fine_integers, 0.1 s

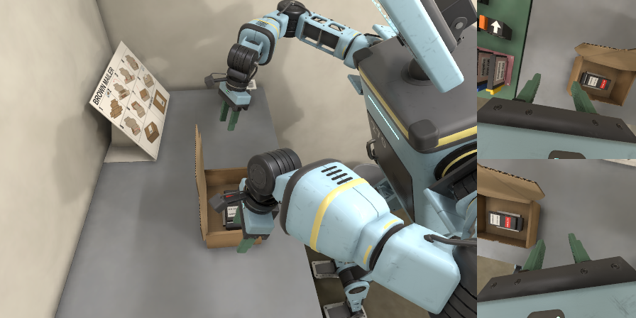R 527 -216 187, 25 14 -96, 39 -92 -3, 46. L 527 207 221, 27 -2 -96, 2 -100 3, 60. Base. Camera 564 544 801, -7 -69 -72, -100 10 0
52652,-21558,18670,-29598,-5991,-4257,4623,52737,20732,22115,30855,422,4245,6033,0,0,0

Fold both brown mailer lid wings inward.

54337,-20884,20161,-28355,-8890,-4339,3986,53918,16849,25311,30681,314,4370,2033,-8,3,0
